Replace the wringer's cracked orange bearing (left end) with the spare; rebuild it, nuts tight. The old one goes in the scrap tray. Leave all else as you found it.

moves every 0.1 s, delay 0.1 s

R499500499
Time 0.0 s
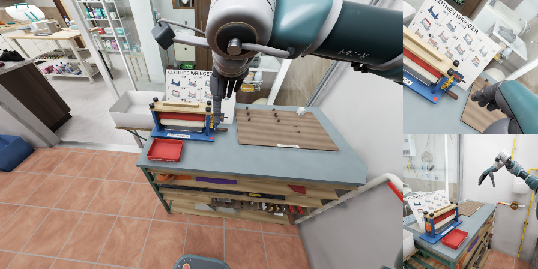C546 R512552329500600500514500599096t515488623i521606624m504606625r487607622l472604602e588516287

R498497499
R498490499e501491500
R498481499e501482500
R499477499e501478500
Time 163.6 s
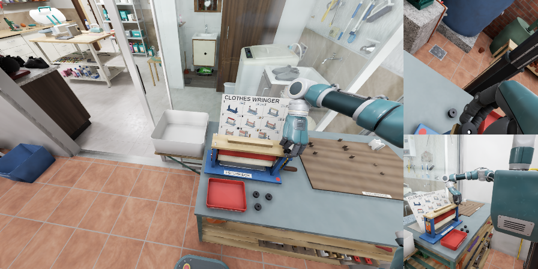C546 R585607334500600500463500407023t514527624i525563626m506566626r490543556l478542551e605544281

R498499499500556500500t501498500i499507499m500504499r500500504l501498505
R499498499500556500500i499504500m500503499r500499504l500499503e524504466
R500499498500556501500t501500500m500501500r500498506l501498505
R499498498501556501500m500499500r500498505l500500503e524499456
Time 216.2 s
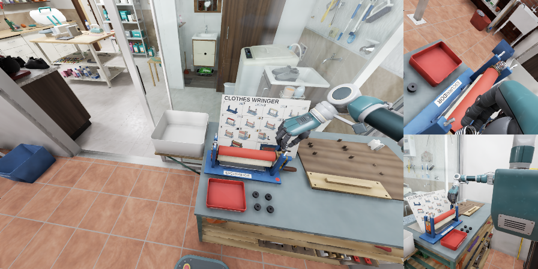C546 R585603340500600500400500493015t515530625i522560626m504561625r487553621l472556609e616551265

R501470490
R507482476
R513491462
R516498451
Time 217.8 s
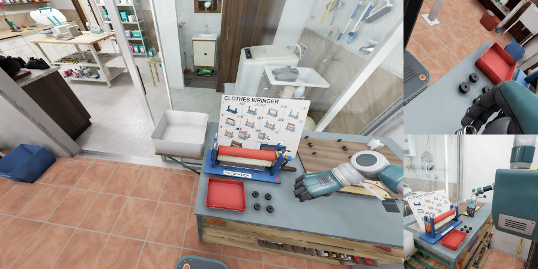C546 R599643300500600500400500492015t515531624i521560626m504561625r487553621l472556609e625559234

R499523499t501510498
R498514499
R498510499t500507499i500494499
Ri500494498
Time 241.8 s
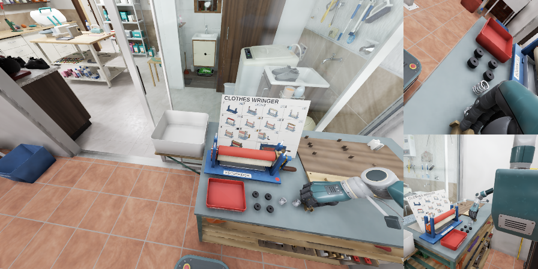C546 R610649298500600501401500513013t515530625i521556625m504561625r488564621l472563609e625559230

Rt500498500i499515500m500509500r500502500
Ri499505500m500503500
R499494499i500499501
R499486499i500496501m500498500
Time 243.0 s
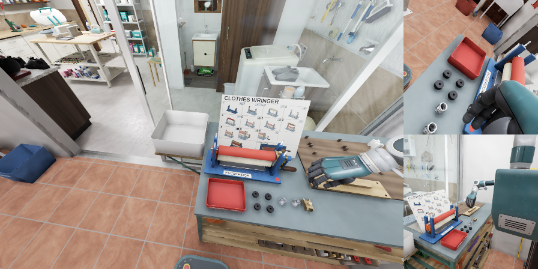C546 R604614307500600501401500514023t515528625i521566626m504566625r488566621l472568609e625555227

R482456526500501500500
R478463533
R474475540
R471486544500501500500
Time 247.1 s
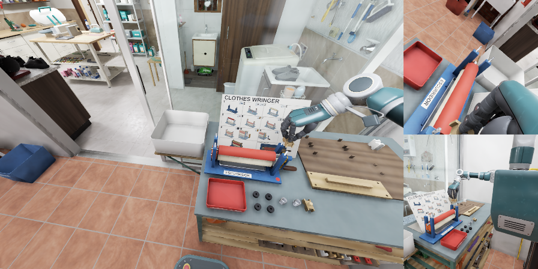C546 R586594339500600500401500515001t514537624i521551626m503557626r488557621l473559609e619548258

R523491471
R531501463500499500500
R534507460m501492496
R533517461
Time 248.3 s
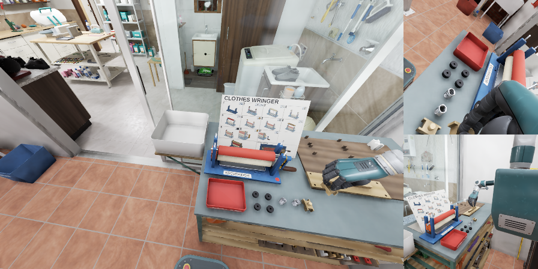C546 R619625301500600500401500513000t516539624i521550625m504558626r488557621l473559609e625556226

R514540482
R507540490
R502539496
R499531499i499497499
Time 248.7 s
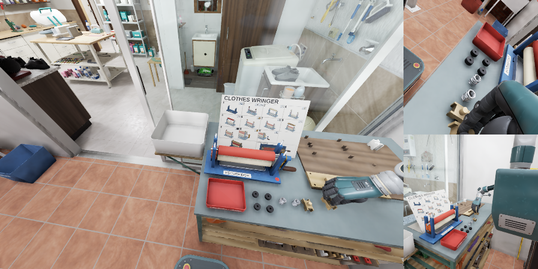C546 R624642296500600500401500512000t516538624i521550625m503557626r488557621l473559609e625558228

R499522499
R498513499
R498509499
hold
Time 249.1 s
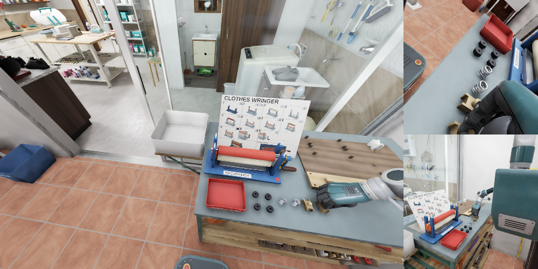C546 R624649296500600500401500512000t516538624i521550625m503557626r488557621l473559609e625560231

R499501499t498511496i500497499
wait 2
Rt498508497i500498499m501494497
Rt499503499i500499500m500498499
Rt500499500i500501500m500501500r500501500
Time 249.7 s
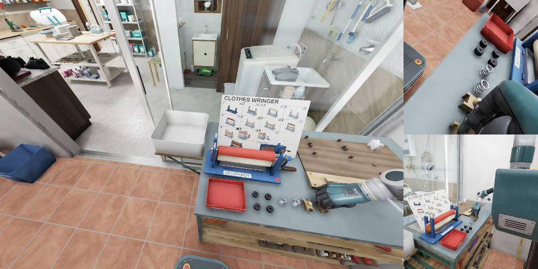C546 R624649296500600500401500512000t516538624i521550625m503557625r488557621l473559609e625560231

Rt500499500i500502500m500501500r500502500l500502500
Rt500498500i500503500m500502500r500503500l500503500
Rt500498500i500508502m500502500r500503500l500504500
Rt500495500i500510501m500506500r500506500l500506500
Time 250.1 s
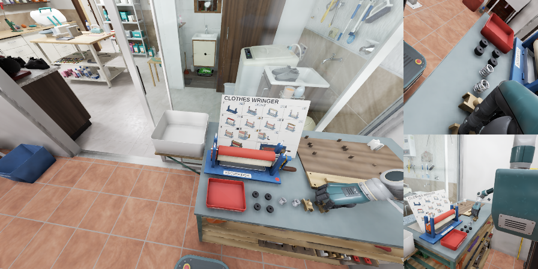C546 R624649296500600500401500512003t516536624i521549625m503559625r488560621l473561609e625560231

Rt500488500i501519501m501510500r500511500l500510500
Rt500484500i500522499m501514500r500513501l500513501
Rt499482500i500529498m501516500r500514501l499518500
Rt499485500i500518499m500514500r500515500l500515500
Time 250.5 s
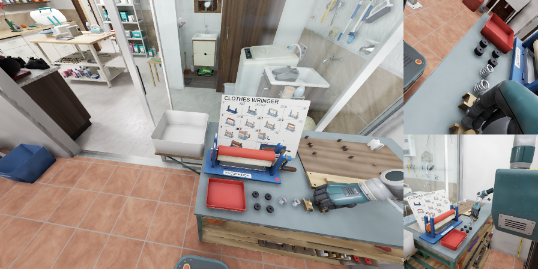C546 R624649296500600500401500512032t516523624i521569626m504571625r488572621l472573609e625560231

Rt500491500i500509500m500508500r500510500l500508500
Rr500504500
Rt500499500
R499497499
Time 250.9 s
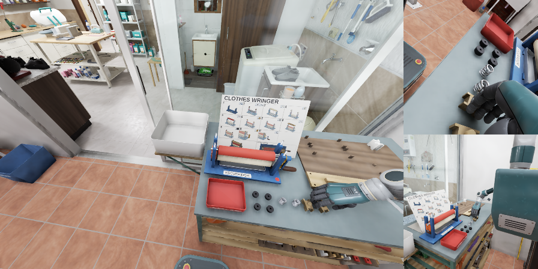C546 R624649296500600500401500512056t515512624i521582625m504582625r488583622l472584610e625560231

R499491499
R498482500
R497470500500504499500
R494461502500510498500
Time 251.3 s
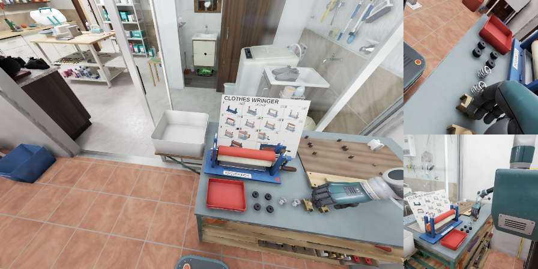C546 R623645296501600500401500513056t515511624i521582625m504582625r488582622l472584610e625559228

R486456508499517497500
R478454515498521496500
R472453520498524495500
R471453522498525495500
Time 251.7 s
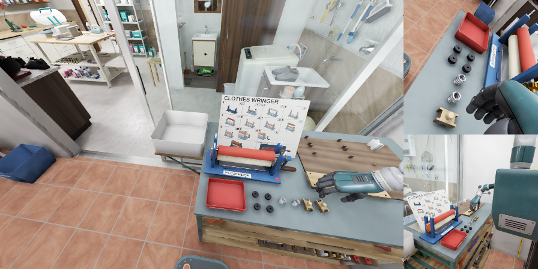C546 R618627301506600498407506537056t515511624i521582625m504582625r488582622l472584610e625555219

R470453522497525496500
R470453522496525496500
R467457525496526497500
R463463527496527497500
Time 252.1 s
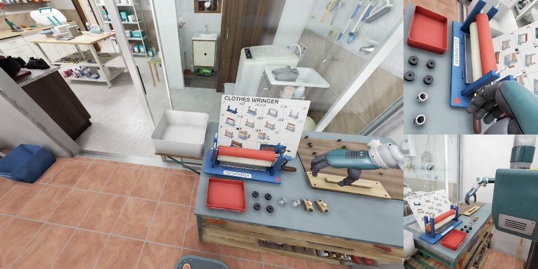C546 R606608310511599491427514566056t515511624i521582625m504582625r488582622l472584610e625554222

R458473531495527497500
R455482534494527497500
R454491535494526498500
R454496536495525498500
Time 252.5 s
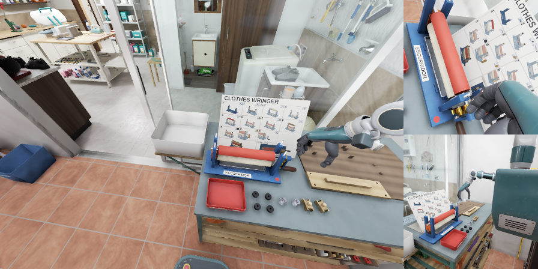C546 R590598323510597479458523588056t515511624i521582625m504582625r488582622l472584610e624554240

R453499535495525499500
R453500535495525499500e480476555
R456502532495524500500e477471552
R463503529495522500500e477483545
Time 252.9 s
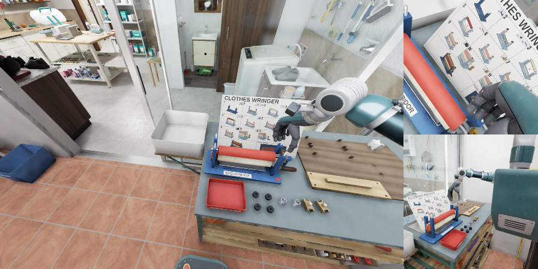C546 R571597338503595470491530595056t515511624i521582625m504582625r488582622l472584610e617546263

R474513518496518500500
R487523510497514500500
R496537502499508500500
R498548499
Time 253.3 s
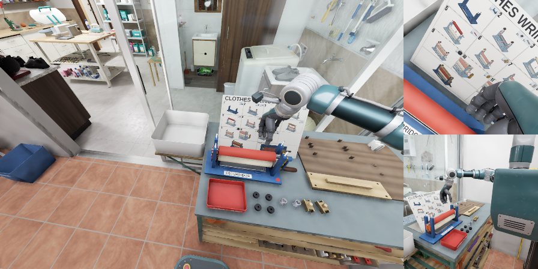C546 R562604345495593465513536592056t515511624i521582625m504582625r488582622l472584610e612549273

R498551498e498518504
R497545500500500500500
R498531501496500501500
R499519501491500502500
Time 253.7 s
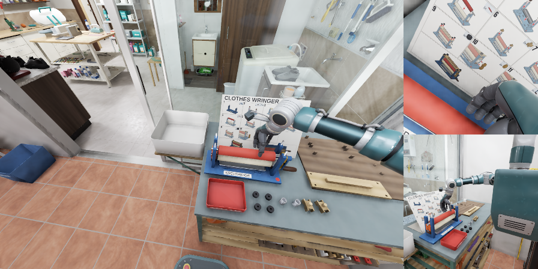C546 R562623345494593464514537592056t515511624i521582625m504582625r488582622l472584610e610555275

R500510503480500503500
R500506505470500504500
R499503505471500505500
R498502503478499504500
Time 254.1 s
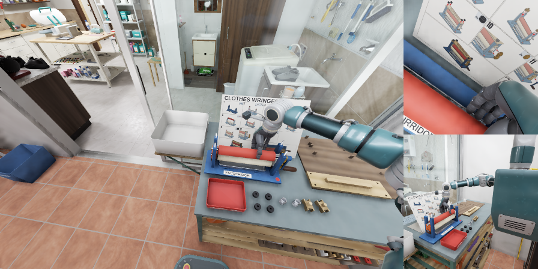C546 R562627346490577436512564576056t515511624i521582625m504582625r488582622l472584610e600558287

R499500499488499502500
hold
R500499498
hold
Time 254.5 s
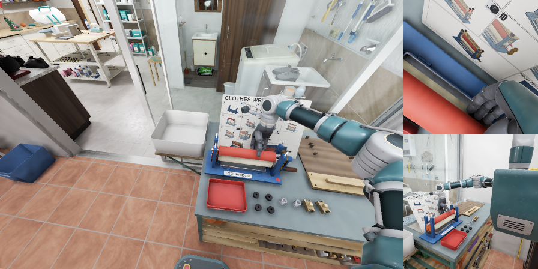C546 R562627345488566425509575565056t515511624i521582625m504582625r488582622l472584610e597559290

Rt500503500i500497500m500497500r500497500l500499500
R500500499499501499500t500505500i500495500m500495500r500495500l500497500
R502499498499501498500t500505500i500495500m500495500r500495500
Rt500505500i500495500m500495500r500495500l500497500
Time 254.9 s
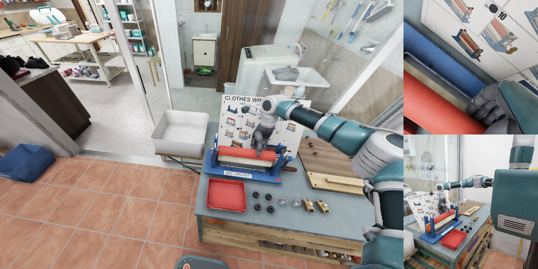C546 R563627345488565425510576564049t515514624i521579625m504578626r488579622l472582610e596559290

Rt500504500i500495500m500495500r500495500l500497500
Rt500504500i500495500m500495500r500495500l500497500
Rt500504500i500498500m500499500r500494500l500497500
Rt500507499i500496499m500498499r500499500l500494500
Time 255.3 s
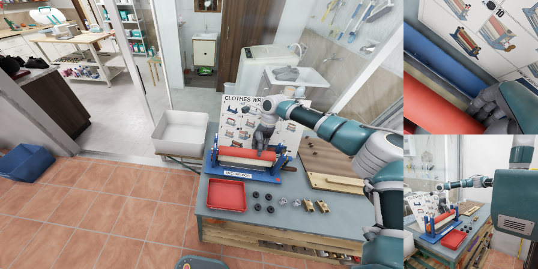C546 R563627345489565425511576564041t515518625i521574626m504574626r488574622l472578610e596559290

Rt502523495i500489498m500494498r500497499l500493500
Rt504538487i499481495m501489496r500494498
Rt504541484i499478494m501488496
Rt504541484i499477493m501486496l500498500
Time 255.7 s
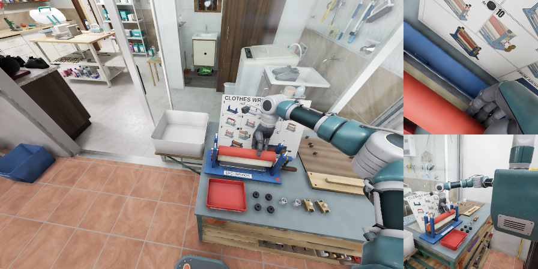C546 R563627345489565425511576564038t515521624i521573625m504574625r487573622l472571610e596559290

Rm500486496l500498500
Ri500476493
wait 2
R499499499
R499494499
R499488499
R499481499e500489501
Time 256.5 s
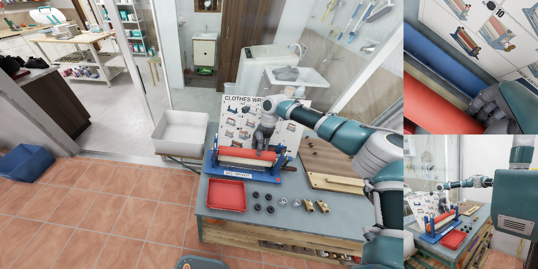C546 R563626345489565425511576564037t515522624i522573625m504574625r487574622l472569610e597559290

R498474499
R498461500
R498452500
R499449500
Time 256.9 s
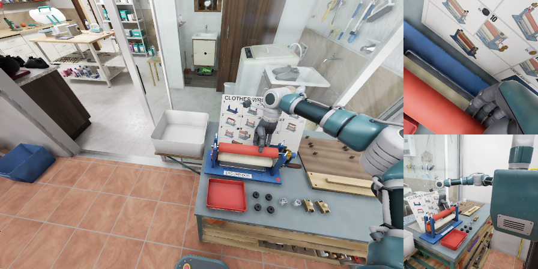C546 R563615345489565425511576565037t516522624i522574626m504574626r487574622l472569610e598552289

R500454498501500499500
R507464494505500499500e510483488
R517476487508499499500t502539485e520487478
R532486478511499498500e531494464
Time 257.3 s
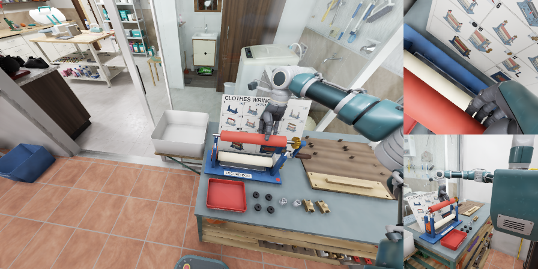C546 R565599343489569429512572568037t517522624i522574626m504574626r487573622l472569610e603545283

R542492473513500498500e536499453
R548494470514500498500e536503446
R548495469513500498500e532505442
R547495469513500498500e527508441
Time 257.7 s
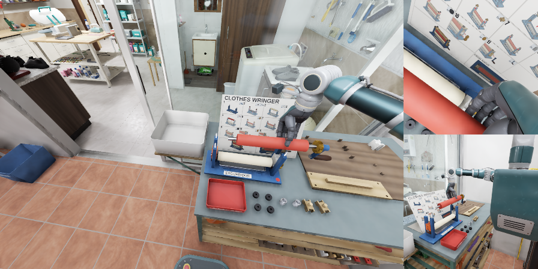C546 R583598333492581443513558580037t517522624i522574626m504574626r487573622l472569610e617546262

R547495469513500497500t501538485e522508439
R548495469513499497500e517509438
R548495469514499497500e512511438
R549495469514500498500
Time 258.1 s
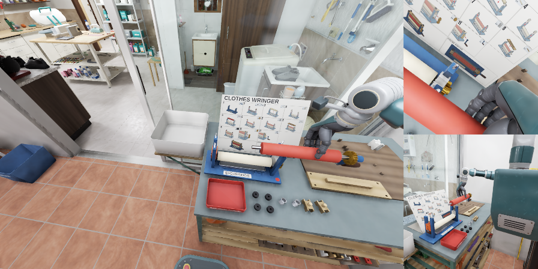C546 R603597321495591459514541590037t517522624i522574626m504574626r487573622l472569610e624550236

R548495469514500498500
R548497469513500498500
R547499469514500497500t500539485r501493499
R547504469514500497500
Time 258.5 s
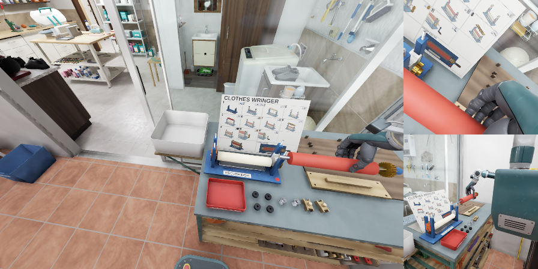C546 R623598310497597478514522596037t516522624i522574626m504574626r487573622l472569610e624555213

R546510469515499497500e487513451
R544519470515499498500e486513457
R541525472515500498500e486512464
R540529473514500498500e487511471
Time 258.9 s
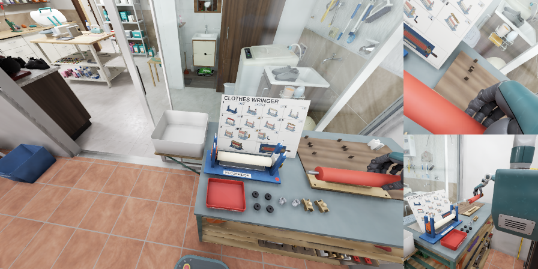C546 R643605299500600499514501599037t515521624i522573626m504574626r488573622l472569610e618560195

R539530474514500497500e488514477
R538531474514500497500e489520483
R538530474514500497500e490527489
R539530473514500498500e490537496
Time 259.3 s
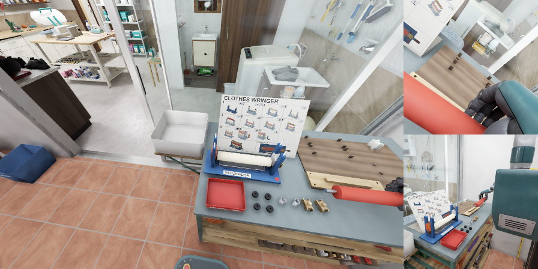C546 R659619289503598518513482597037t515521624i522573626m504573625r488573622l472569610e613568187

R539530473514500497500e491542503
R535532475514500497500
R530532478513500497500
R518532485510500498500
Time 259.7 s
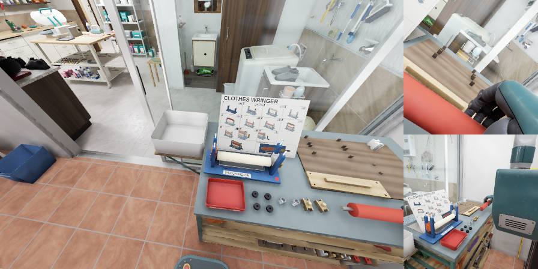C546 R675634280505593537513463592037t515521625i522572625m504573625r488573622l472569610e609586190

R507531493507500498500
R500525498t502541483
R499518500
R498510500
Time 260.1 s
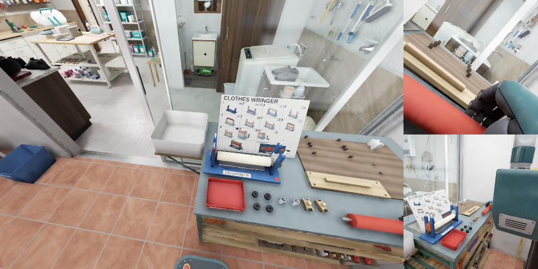C546 R679648278507589545512455588037t515520625i522572625m504573625r488573622l472569610e607596195

R498506499
R498501498501500500500
hold
hold
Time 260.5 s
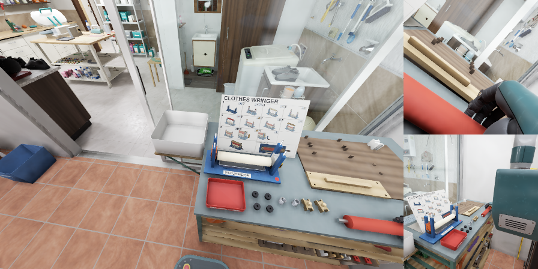C546 R679651278507589546512454588037t514520624i522572625m504572625r488572622l472569610e607597197

hold
R498500500t501522494i499489497m501494498r500497499
Rt500499500i500499500m500499500r500499500
R498499499i500501500m500501500r500501500l500501500
Rt500499500i500502500m500502500r500503500l500502500
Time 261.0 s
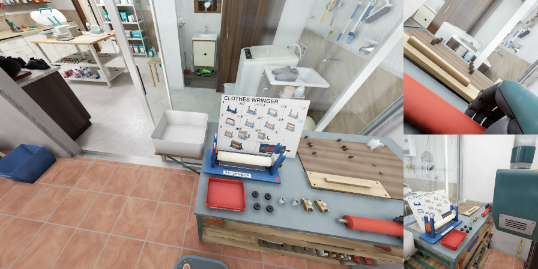C546 R679651278507589546512454588040t515517625i521571625m504572625r488572622l472569610e607598197

Ri500503500m500503500r500504500l500503500
Rt500499499i500503500m500504500r500504500l500504500
Rt500493499i500508500m500508500r500508500l500511500
R499499500t501492499i500508500m500508500l501510500
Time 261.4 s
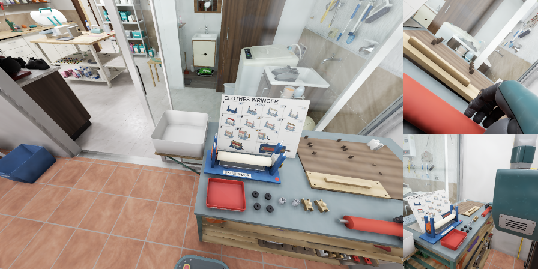C546 R679651278507589546512454588045t514516624i521575625m504576625r488576622l472573610e607597197

Rt501495500i500506500m500505500l501509499
Rt500500501
R498495500t500502501
R498487500
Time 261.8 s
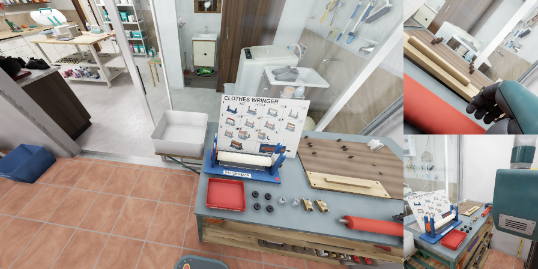C546 R679651278506589545512454588057t515510624i521582625m504582625r488582622l473583609e607597197

R498476500500499500500
R498466500500498500500
R491463503499496500500e507479490
R480467509497493500500
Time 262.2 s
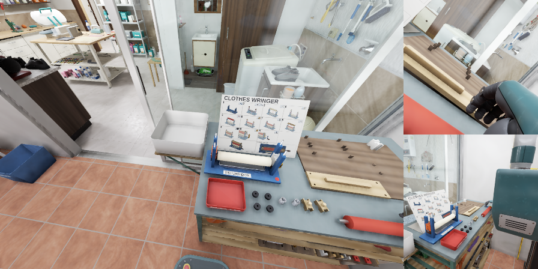C546 R679640278506589545510454588056t515511625i521582625m504582625r488582622l473584609e609591192

R468472516496489500500
R458474520496487500500
R452475523496487500500
R450475523496487500500
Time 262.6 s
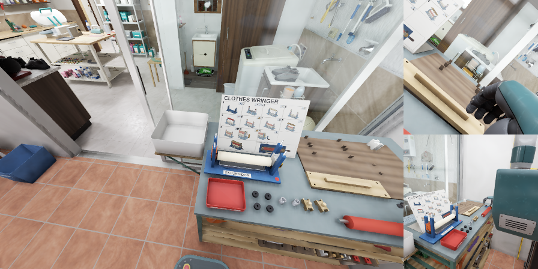C546 R665629284500591541496459591056t515511625i521582625m504582625r488582622l473584609e610583188

R451475524497487500500
R451475524496486500500
R450475524496486500500
R450476523496487499500
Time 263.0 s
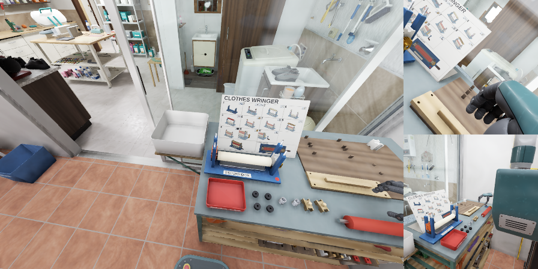C546 R645619294493594535479465591056t515511625i521582625m504582625r488582622l473584609e613576188

R450476523497487499500
R450475523497487499500
R450475523496487499500
R450476523496486499500
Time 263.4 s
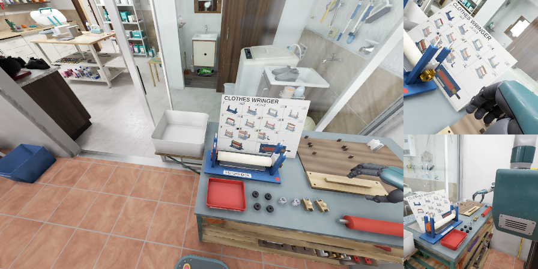C546 R625609303489595528462470587056t515511625i521582625m504582625r488582622l473584609e617570194

R450477523496486499500e513486527
R449478524497487498500e512487530
R448481524497487498500
R447486524497486498500
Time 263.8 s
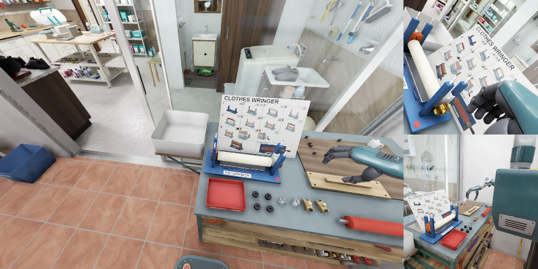C546 R605600312487597520445476580056t515511625i521582625m504582625r488582622l473584609e622563206

R446492524497486498500
R445496525497487497500
R445498525497487497500
R444499524498487497500
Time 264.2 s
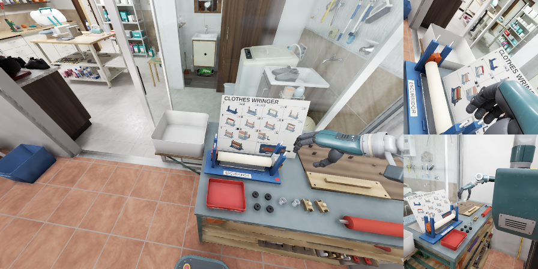C546 R583597323488598513429482569056t515511625i521582625m504582625r488582622l473584609e625552225

R444500523498487498500
R444500523498487498500
R445499524498487497500e485477558
R445499524499487497500e480477557
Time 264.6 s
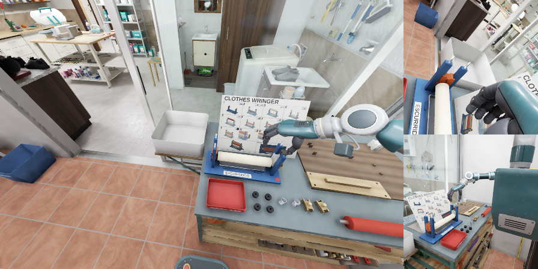C546 R561598332490599507417488555056t515511625i521582625m504582625r488582622l473584609e622542249

R445499524499487497500
R445500523499487497500
R445500523499487496500
R445500523499487496500e463493552
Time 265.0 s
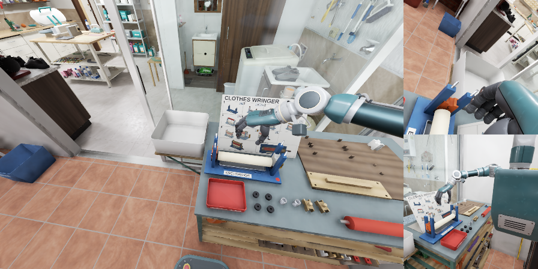C546 R539597342494600503408493538056t515511625i521582625m504582625r488582622l473584609e610535272

R447501522499488497500e460495548
R452503520499488497500e461500542
R465509514500490497500
R480515507500493498500
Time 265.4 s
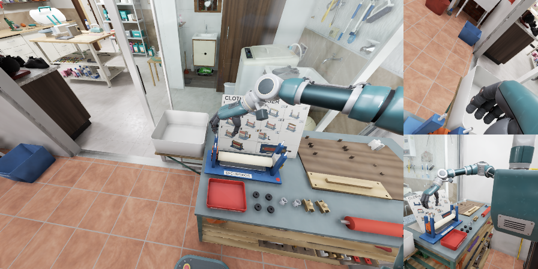C546 R520598351499600500402499521056t515511625i521582625m504582625r488582622l473584609e594535290

R493518502500496499500
R499516500
R499510499501499500500
hold
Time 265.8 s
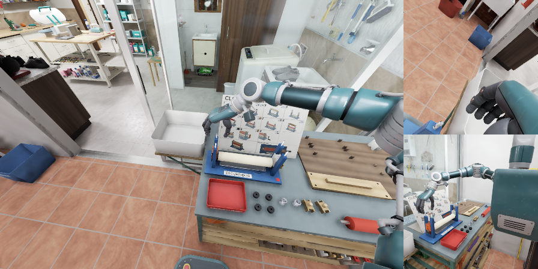C546 R517605353500600500401500516056t515511625i521582625m504582625r488582622l473584609e592539292

hold
hold
R499500499
R499504499t500505500i500495500m500495500r500495500l500494500
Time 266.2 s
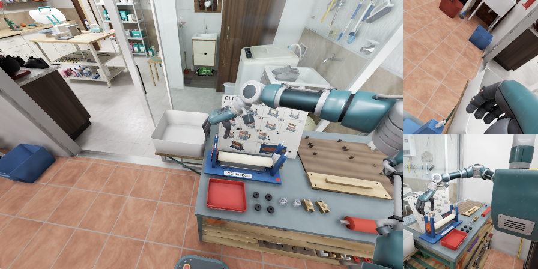C546 R517606353500600500401500515056t515511625i521582625m504582625r488582622l473584609e593539292

R499512499500501500500
R499521498t500505500i500495500m500495500r500495500l500494500e499510503
R499529498t500504500i500495500m500495500r500495500l500497500e498513504
R498533499500500499500t500504500m500496500e495514506
